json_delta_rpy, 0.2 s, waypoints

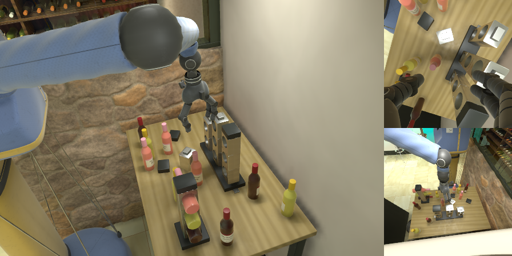R 735 -170 316, 5 -2 -100, 94 35 4, 91, tips 0 -57 176, 15 56 178, -15 56 178. Base. Camera 464 -1070 1010, 20 77 -61, 95 -31 -8

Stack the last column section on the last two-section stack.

{"arm": {"position": {"x": -26.4, "y": 28.1, "z": -37.5}, "rotation": {"roll": 0.2, "pitch": 1.1, "yaw": 5.5}, "thumb": {"thumb_x": 0.0, "thumb_y": 0.6, "thumb_z": 0.0}, "index": {"index_x": 0.0, "index_y": -0.3, "index_z": 0.0}, "middle": {"middle_x": 0.0, "middle_y": -0.4, "middle_z": 0.0}}}
